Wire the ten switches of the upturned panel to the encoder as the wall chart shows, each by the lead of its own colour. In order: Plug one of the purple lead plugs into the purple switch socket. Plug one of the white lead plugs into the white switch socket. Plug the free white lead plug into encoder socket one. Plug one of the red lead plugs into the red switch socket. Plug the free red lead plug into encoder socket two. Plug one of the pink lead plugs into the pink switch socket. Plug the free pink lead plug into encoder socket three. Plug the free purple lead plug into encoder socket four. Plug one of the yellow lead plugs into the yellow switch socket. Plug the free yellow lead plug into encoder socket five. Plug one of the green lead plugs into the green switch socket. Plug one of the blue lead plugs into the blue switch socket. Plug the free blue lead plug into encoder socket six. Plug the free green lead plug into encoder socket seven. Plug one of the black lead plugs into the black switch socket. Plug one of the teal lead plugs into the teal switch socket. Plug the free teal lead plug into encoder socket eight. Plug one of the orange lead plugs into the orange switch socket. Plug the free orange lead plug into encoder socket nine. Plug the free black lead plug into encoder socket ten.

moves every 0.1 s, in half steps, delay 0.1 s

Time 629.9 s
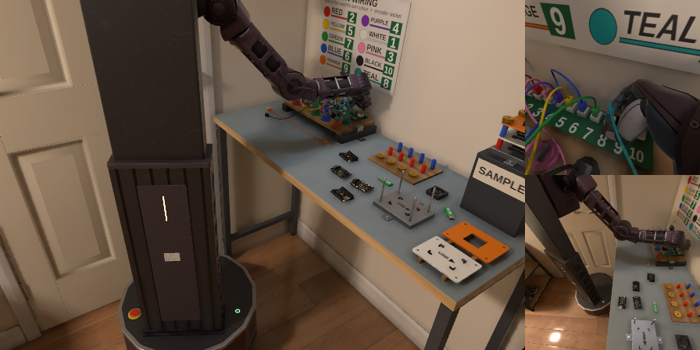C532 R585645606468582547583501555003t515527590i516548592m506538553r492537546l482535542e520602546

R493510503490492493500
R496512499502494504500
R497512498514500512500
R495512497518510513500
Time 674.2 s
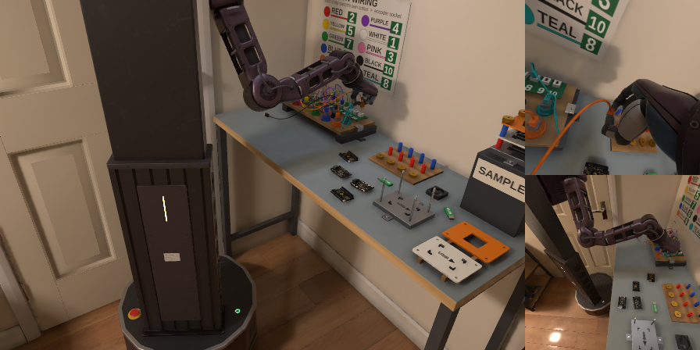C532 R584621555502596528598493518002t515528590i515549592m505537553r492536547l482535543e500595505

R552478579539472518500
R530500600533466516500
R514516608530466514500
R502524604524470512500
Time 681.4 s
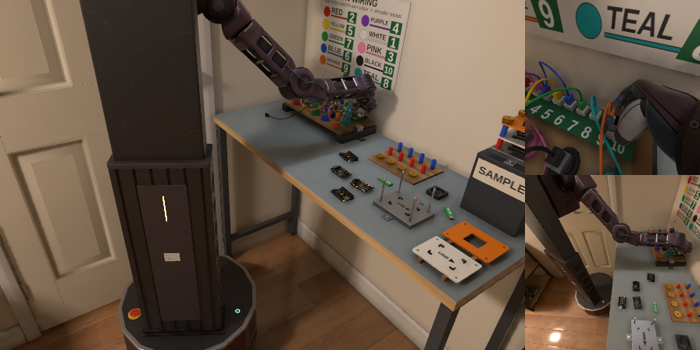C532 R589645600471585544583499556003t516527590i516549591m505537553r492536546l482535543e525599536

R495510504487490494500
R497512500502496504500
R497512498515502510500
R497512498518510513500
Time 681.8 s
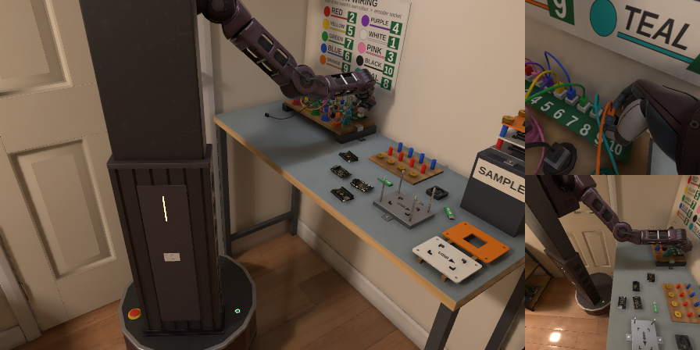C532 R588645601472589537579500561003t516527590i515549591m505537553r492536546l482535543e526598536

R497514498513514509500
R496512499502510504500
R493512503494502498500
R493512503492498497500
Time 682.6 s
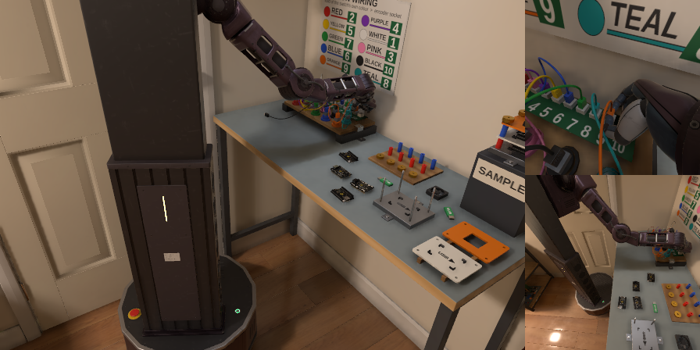C532 R589646600471585544583499556003t516527591i515549591m505537553r492536546l482535543e525599536

R496508502500496503500
R496508502501492506500
R496510502499492504500
R496510502499494502500
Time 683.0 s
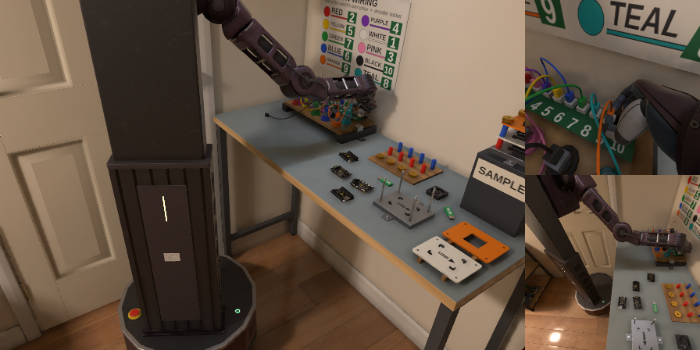C532 R589646600468584544581500558003t516527591i515549591m505537553r492536546l482535543e526598537

R494510501497496500500t501525483
hold
R496512502
hold
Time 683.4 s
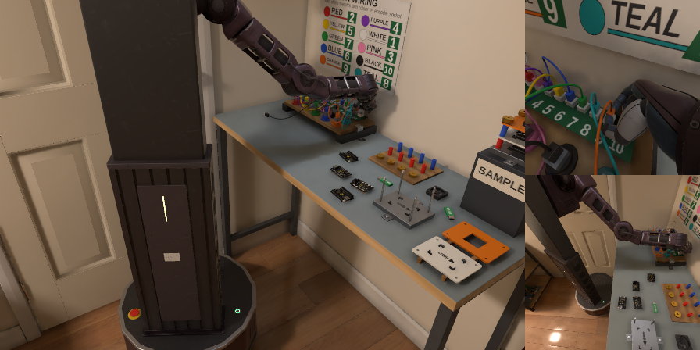C532 R589646600467584543580501560003t516527591i515549591m505537553r492536546l482535543e527597538

hold
R497506500t500520488i504482488
R497500500t500507497i502493497
R497498500500500500500t500499500i500501500
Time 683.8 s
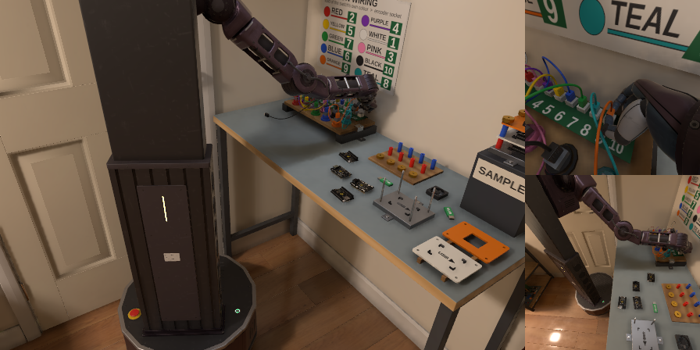C532 R589646600467584542580501560003t516527591i515549591m505537553r492536546l482535543e527596538

Rt500496500i499503500
Rt500497500i499503500
R499498502
R503494495i500502500m500500502r500499501l500500501
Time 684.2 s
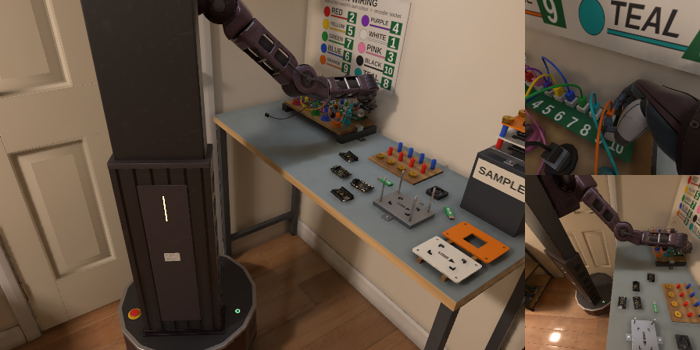C532 R589646600467584542580501560007t516524591i515551591m505537553r492536546l482535543e527597537

R508490486t499499500i499503500m500500505r500499503l500499503
R513482475
R516474470m500499504r500500503l500500502
R512480479i500502500l500500501
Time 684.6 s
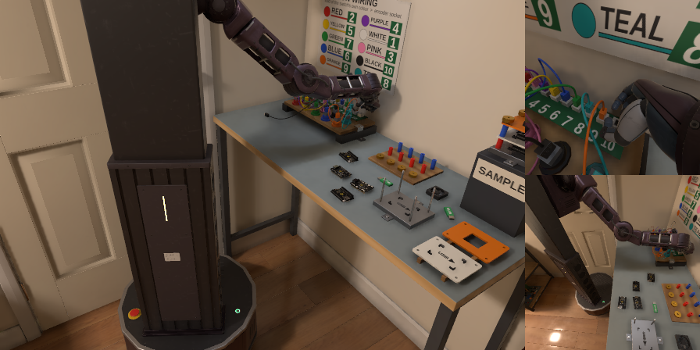C532 R591644597467584542580501560009t515524591i515553591m505537557r492535549l482534545e528596536

R506490492r500500501
Rr500499501
Ri499502501
Ri499503501
R499494502
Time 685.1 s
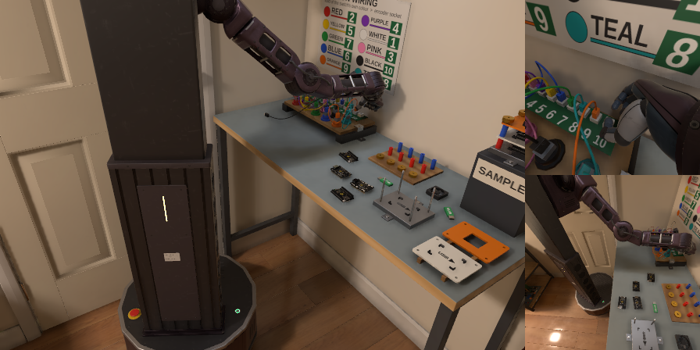C532 R592642595467584543580501560009t515523591i515553591m505536558r492535551l482534546e529595534

R500482500e503480502
R499466502e505462503
R499450502e503450502
R499440502e503450500
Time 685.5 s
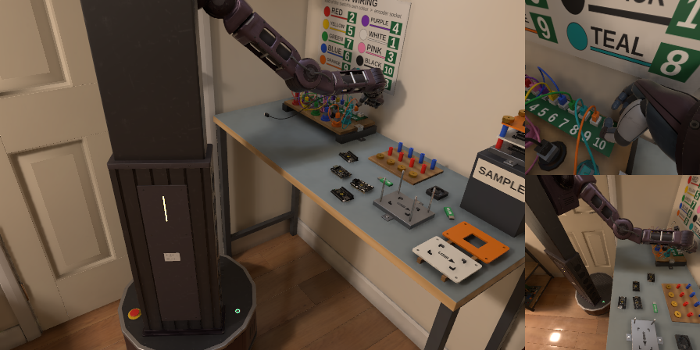C532 R592638595467584543580501560009t515523591i515554591m505536558r492535551l482534546e529592534

R499442502i499503500e503452500
R499450502e503452502
R502446504e507450505
R502448504i499506501e507450505
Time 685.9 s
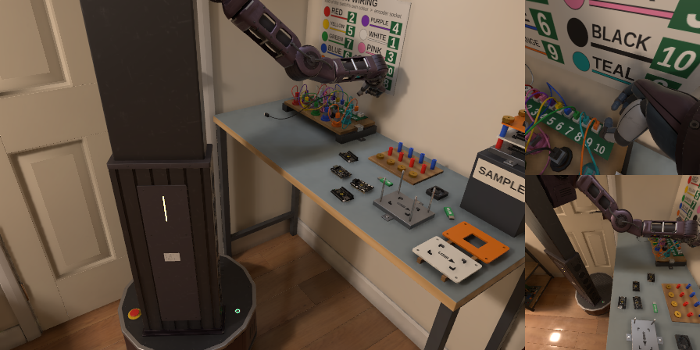C532 R592628594467584543580501560008t515523591i515552591m505536558r492535551l482534546e528583533

R502450504e505448506
R502454504i499506501e504448508
R503462507i499507501e506448512
Re506466509
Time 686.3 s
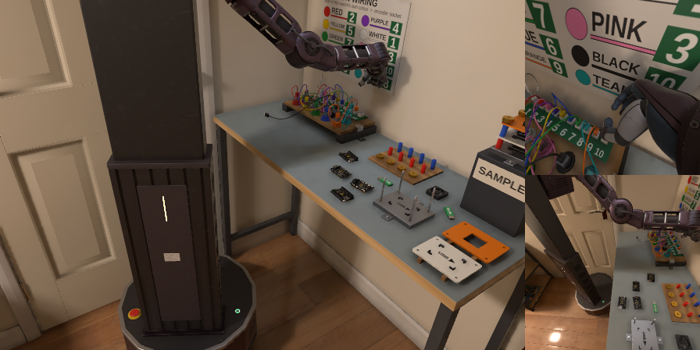C532 R592619594467584543580501560008t515523591i515552591m505536558r492535551l482534546e528574533

hold
R504494505i499507500
R504494505i499507500
hold
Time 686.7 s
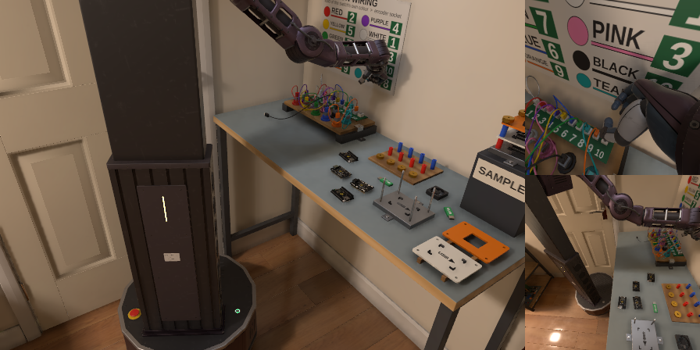C532 R592618594467584543580501560008t515523591i515553591m505536558r492535551l482534546e529570534

Ri499508501
R498490503t499499500i498510501m500500501r500500502l500500501
R483482496i498511501m500500503
R462470488l500500501
R435460481498500503500i499506500r500499503l501499503
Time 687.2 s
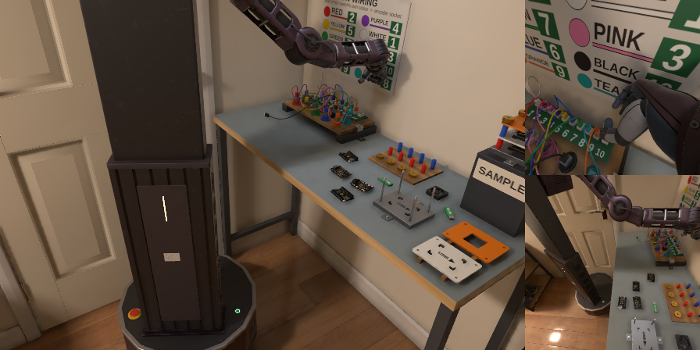C532 R591616594468584543580501560012t515523591i514559591m505536559r492534552l481534547e527572532

R409454483498502506500i500496500m500500501
R392448487498504506500i501493500m500500501
R379450495498506506500e434536448
R373456503498506503500e441526448
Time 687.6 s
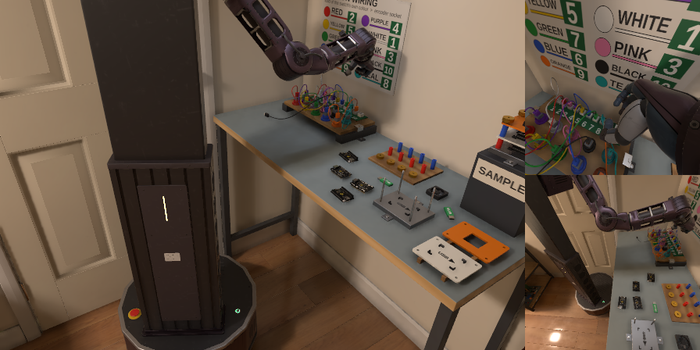C532 R575608591467584542581503558013t514522591i514560592m505536562r492533555l482533550e518579518

R369470512497502498500e446520452
R366486523497498490500i500499500e440522467
R371502534497496483500e431532493
R374518543493494478500e426536511
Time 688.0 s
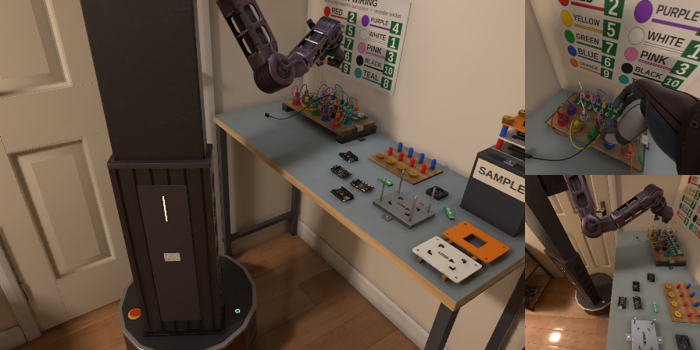C532 R550601592470586541583502556011t514523591i514557592m505536562r492533555l482533550e505584509

R383536552489492477500e440530519
R392552559485492480500e460520526
R406568561482492485500e485512531
R417580562478492489500e488514548
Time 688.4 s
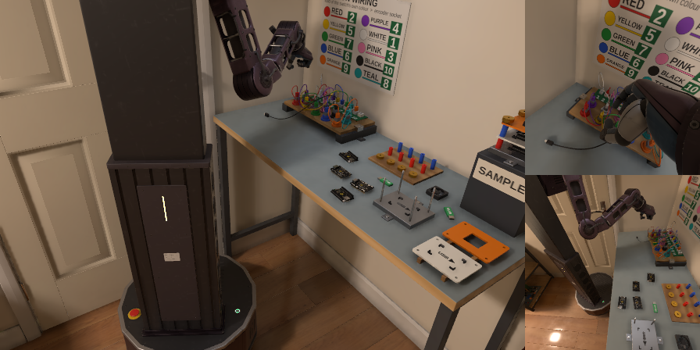C532 R527608602482592534580494560011t514523591i514556592m505536562r492533555l482533550e493590512

R431590559480492493500e494512554
R441600559481494496500e492510556
R451606551485496497500e486510554
R464604541491498499500e494506543
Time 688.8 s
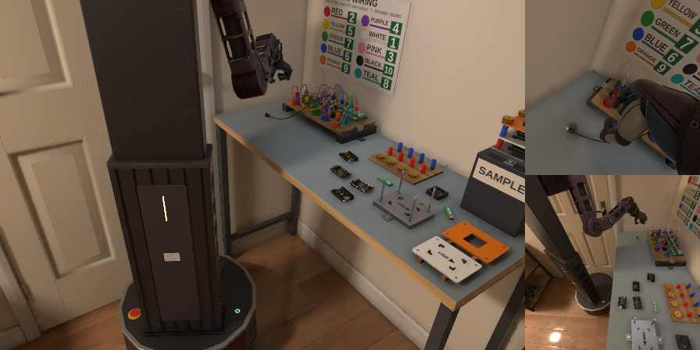C532 R513626613486597519577498564011t514522591i514556592m505536562r492533555l482533550e491592523

R475598529e497504532
R486586517
R491572509
R495556504e500498514
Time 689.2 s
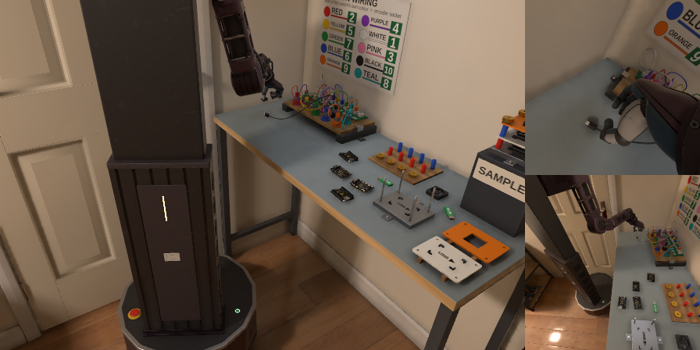C532 R507646620487598515576500565011t514522591i514556592m505536562r492533555l482533550e489594531

R499538502
R500520500
hold
hold
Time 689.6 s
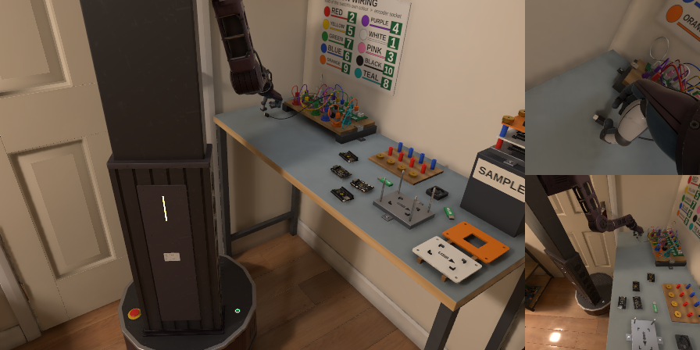C532 R507655620487598515576500565011t514522591i514556592m505536562r492533555l482533550e488594533

hold
R498516496
R495532494
R495534494
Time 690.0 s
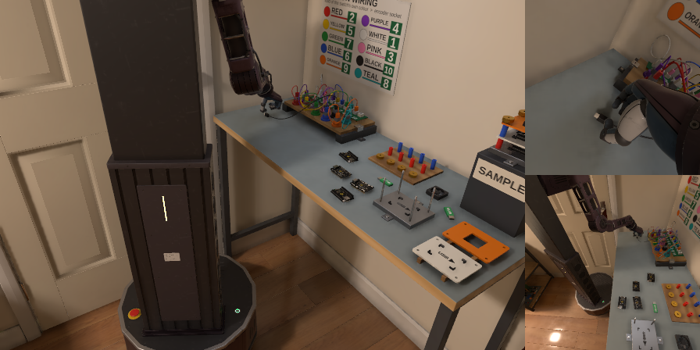C532 R507657620487598515576500565011t514522591i514556592m505536562r492533555l482533550e488594533

R497524498e507498507
R499516502e515498506
R500508500e517498504
R498504499
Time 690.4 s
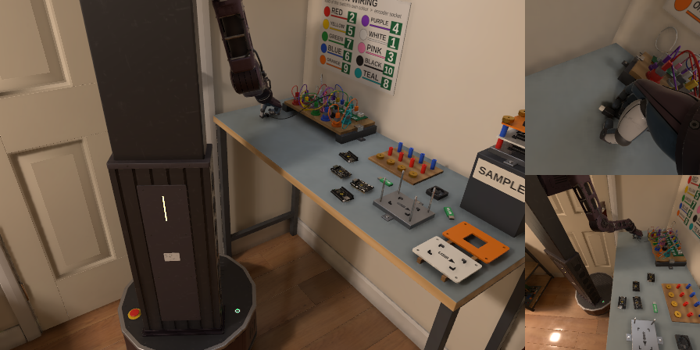C532 R506662620487598516576500565011t514522591i514556592m505536562r492533555l482533550e488594535

R498500499
hold
Rt500504500i500495500
hold
Ri501495500
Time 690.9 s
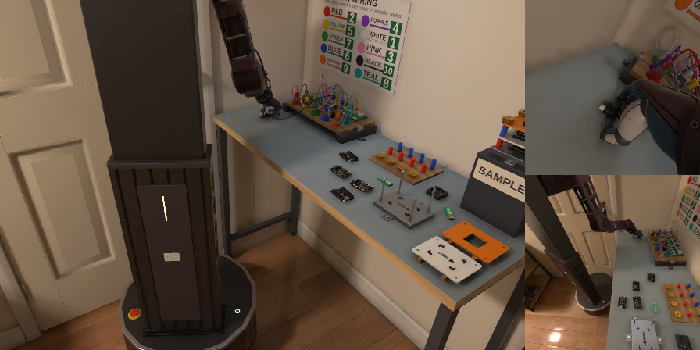C532 R506662620487598516576500565010t514523591i514556592m505536562r492533555l482533550e489593535

Rt501503500i501495500
Rt500502500i500495500
Rt500502500i500495500
Rt500497500i501495500
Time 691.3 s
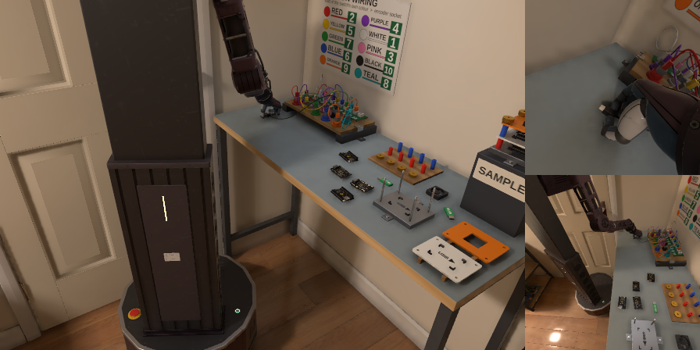C532 R506662620487598516576500565003t515527591i515549592m505536562r492533555l482533550e489593535

Rt500498500i500498500
Rt501506496i501494496m500500499r500500499
Rt501515493i502489492m500500497r500500498l500500498
Rt502519490i503485488r500500497
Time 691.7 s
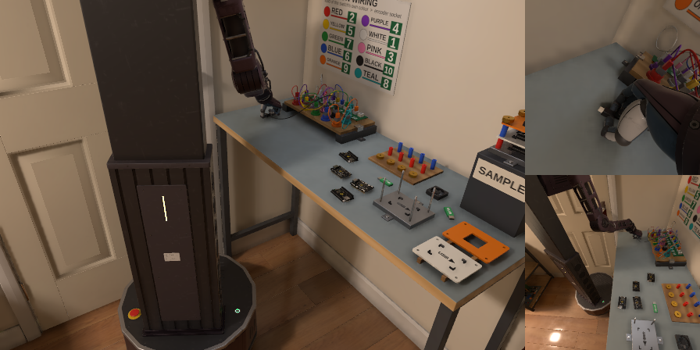C532 R506662620487598516576500565002t515526590i516546592m505536562r492533555l482533550e489593535

Rt502517491m500500497
Rt502518490i503483488m500500497r500500498l501500498
Rr500500498
Rm500500497r500500498l501500498
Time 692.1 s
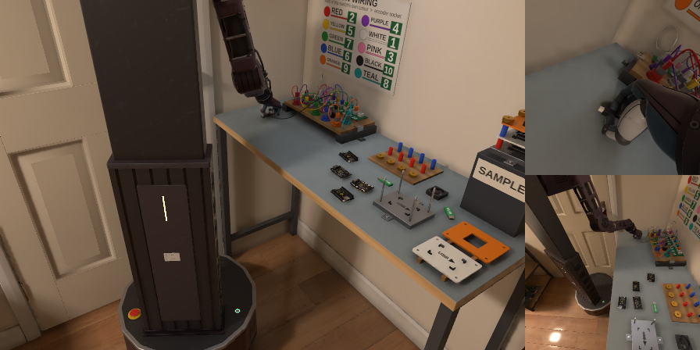C532 R506662620487598516576500565000t515528590i516546592m505536558r492533552l482533547e489593535

Rr500500498l500500498
R498492496500498500500
R496476488499494502500m500500498r500500498l500500498
R494464474498484503500
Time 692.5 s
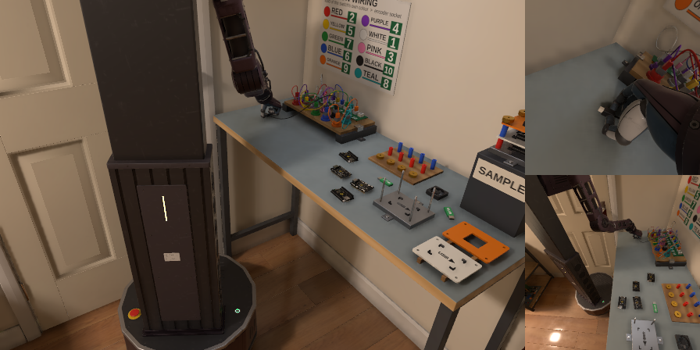C532 R506662619486598516576500565000t514528590i516545592m505536555r492533550l482533545e489593534

R493464458494470505500
R492470445491456509500t503518489m500501499r499501499l500501499
R491476437489448509500
R491482433487444508500
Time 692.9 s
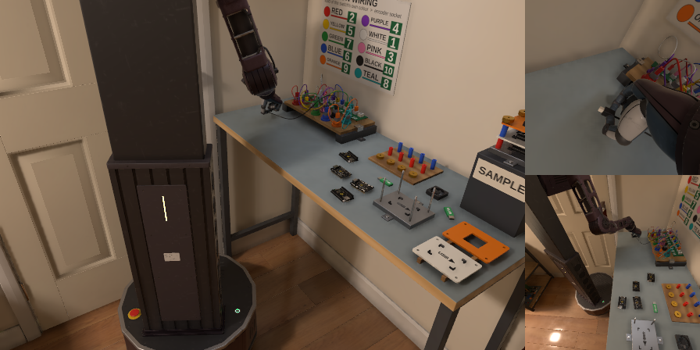C532 R505655612481598509563505578000t514528590i516545592m505537554r492533549l482533544e500590525

R493486434487444508500
R497488434485444507500r500501499l500501499
R502490435482444505500
R506492436480444503500
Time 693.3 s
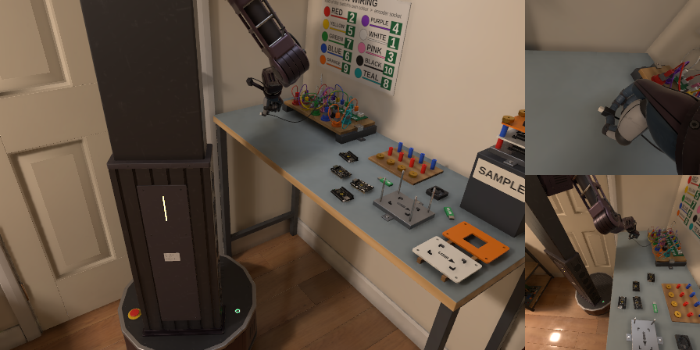C532 R504652598476597492529515595000t514529590i516545592m505537553r491534548l482534543e520577520

R509494438480446501500
R514494442478448499500
R518496444475448497500
R525496444475448497500
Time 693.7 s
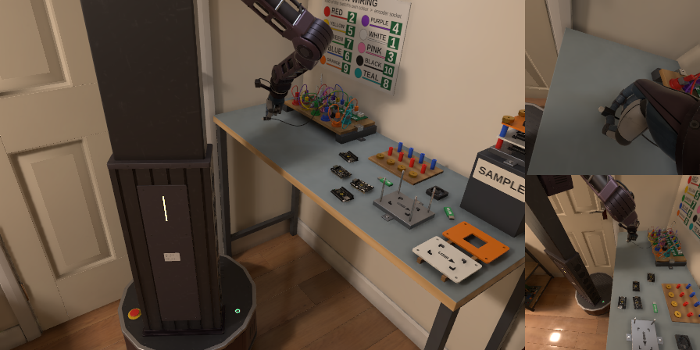C532 R506651584483594471492528596000t514529590i516545592m505537553r491535547l482535542e534563525

R528498446478448497500
R531500446481446496500
R536502445481444496500
R541504446482444497500
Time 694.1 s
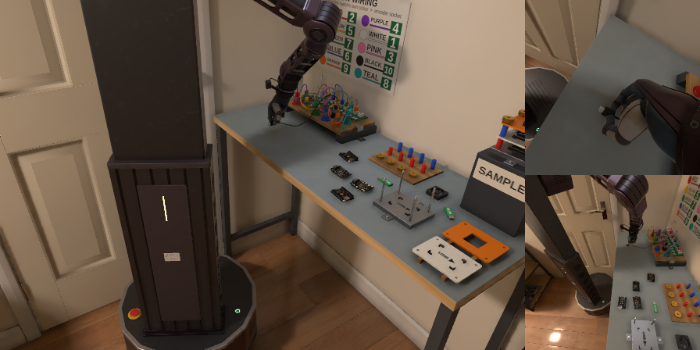C532 R512651573500589454460542581000t514529590i516545592m505537553r491535547l482535542e540554532

R544504448488446499500
R549506449493444500500
R553508449497444498500
R553512452500442497500
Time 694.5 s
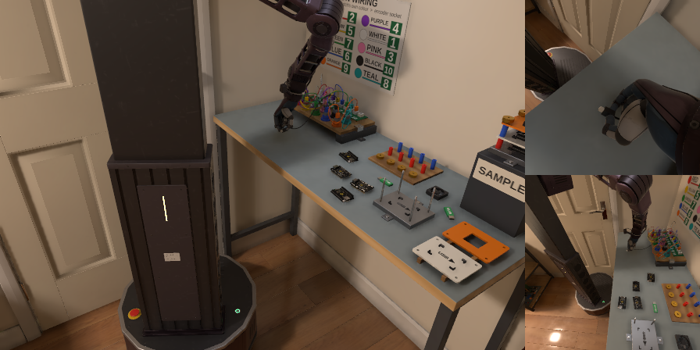C532 R522651562520584450434549557000t514529590i516545592m505537553r491535547l482535542e541551533

R554516455501446498500
R548518463504450498500
R541522470504456498500
R531524478504466498500
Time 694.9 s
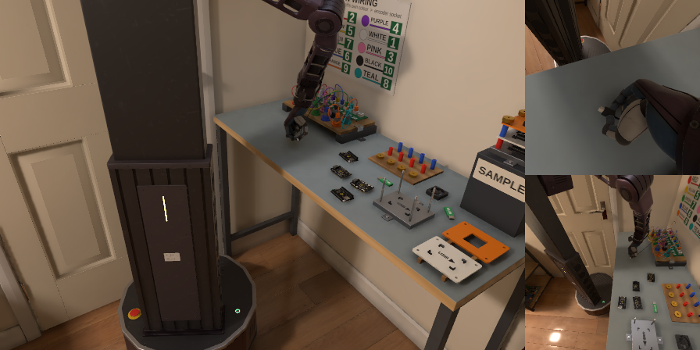C532 R533655553537584462418549529000t514528590i516545592m505537553r491535547l482535542e542550532

R520528485502480497500
R510524493501490498500
hold
R499502502
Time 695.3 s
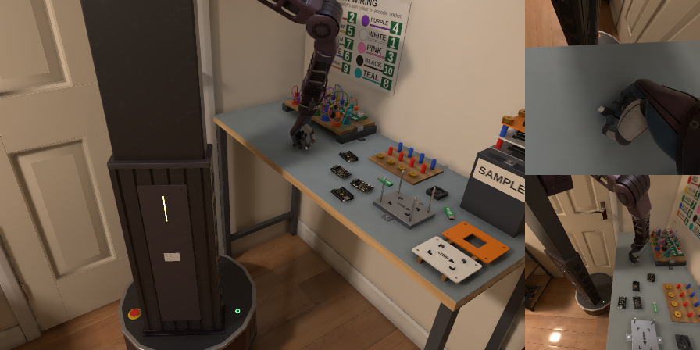C532 R539660550544585470415550516000t514528591i516545592m505537553r491535547l482535542e540553531

hold
hold
Rt502510496i502490494r500501500
Rt500501500i500499500r500500499
Rt500498500i500502500r500499500
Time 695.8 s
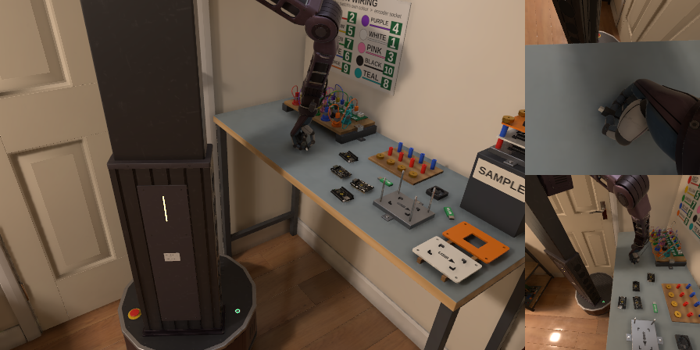C532 R539660550544585470415550515000t514528591i515545593m505537553r492535547l482535542e540554531

Rt500496500i500504500r500499500
Rt499491499i499512499m500500502r500500501l500499501
Rt500491500i499513499m500500505r500501504l500499502
Rt500497500i498513499r500499504l500498505
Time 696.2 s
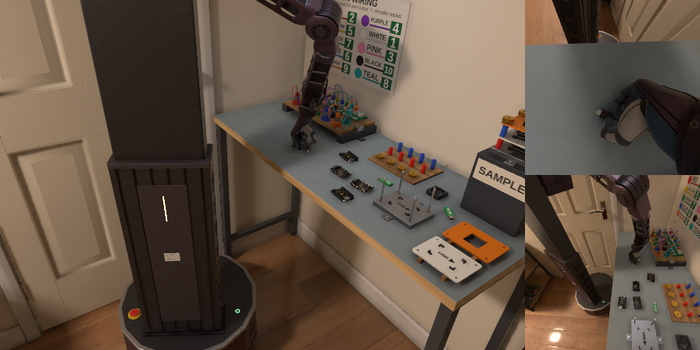C532 R539660550544585470415550515009t514522590i516550591m505537554r492534548l482535543e540554531

Rt500502500i498511500m500500505r500499503
R494500501t500503500i498509501m500500504r500499505l500499502
R490498503i498508502m500499504l500500501
R488492504l501500501
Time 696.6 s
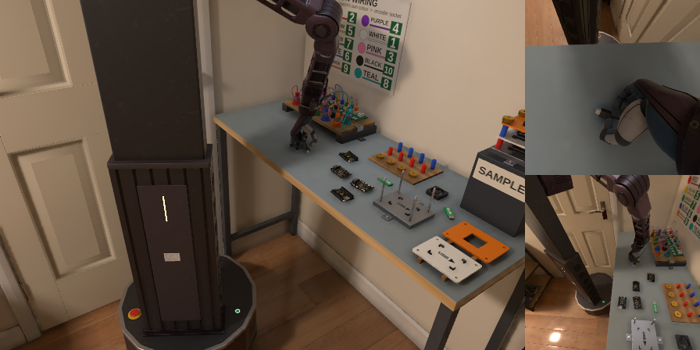C532 R538660550544585471415550516013t514522591i514557589m505537560r492533553l482533547e540553531

R486484502i499505503
R489476502i499501502l501500501
R492470501i500495501l500500501
R497474500i501494499l500500502
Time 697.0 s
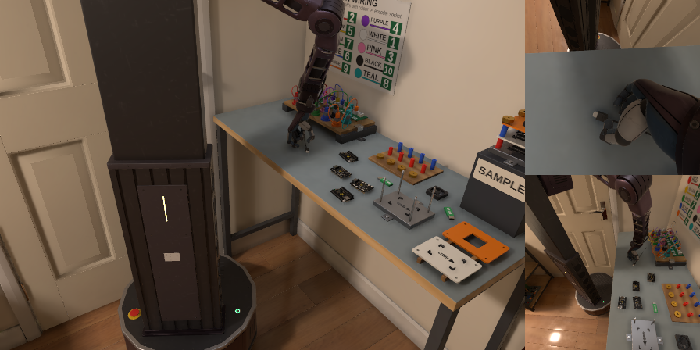C532 R536656550544585471415550516015t514522591i513563592m505536562r492534555l482533548e542550531

Ri501495499
hold
hold
hold
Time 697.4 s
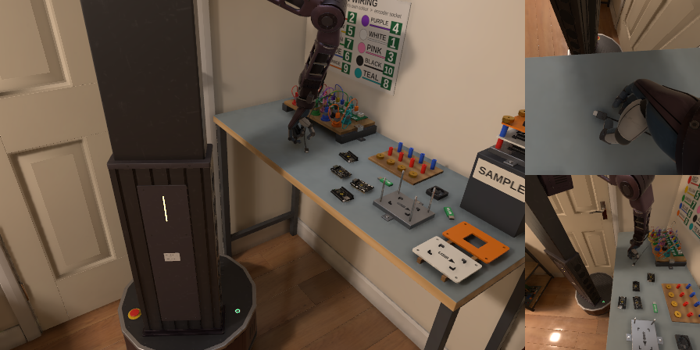C532 R537654550544585470415550516012t514522591i514557592m505536562r492534555l482533550e543547531

hold
R500482507501500498500
R504470515507500497500
R509476519521500491500
R511492515538500485500
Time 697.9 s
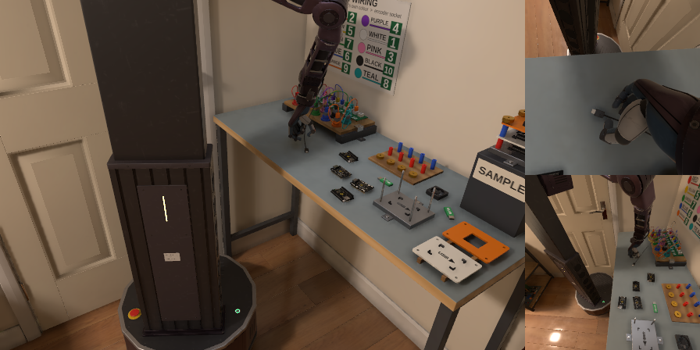C532 R537651552545585472415550516012t514522591i514557592m505536562r492534555l482533550e544544532

R508502513550500484500
R504506512555502488500e495504438
R500508510555506492500e477532393
R508506506555512492500e457548364
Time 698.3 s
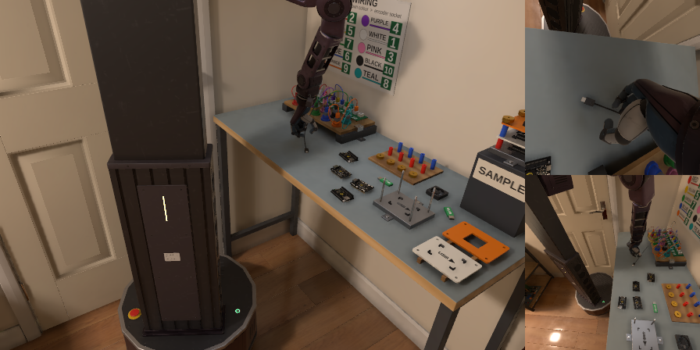C532 R539651556553585498420551533012t514522591i514557592m505536562r492534555l482533550e545541527

R516504502552520493500e436558362
R517502497548528497500e419562372
R515502496542536500500e415562398
R513502495537542504500
